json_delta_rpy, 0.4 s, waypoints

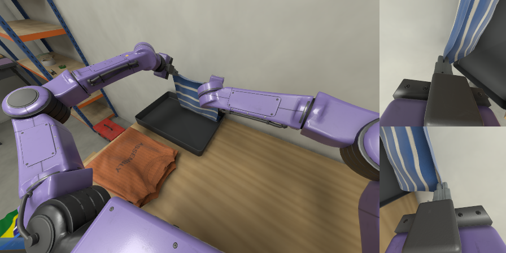R 648 115 1107, 93 11 -35, 36 -5 93, 2. L 692 345 1107, 79 -13 -60, -59 10 -80, 2. Base. Head 22 48. Camera 123 30 1406, 62 25 -74, 38 -93 0

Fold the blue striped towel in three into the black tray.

{"right": {"position": {"x": -28.6, "y": 4.4, "z": -27.9}, "rotation": {"roll": 0.2, "pitch": 2.4, "yaw": -0.1}, "grip": 0.05}, "left": {"position": {"x": -29.6, "y": 4.9, "z": -27.9}, "rotation": {"roll": 0.0, "pitch": 2.1, "yaw": -0.5}, "grip": 0.03}, "head": {"pan": -0.1, "tilt": 0.0}}
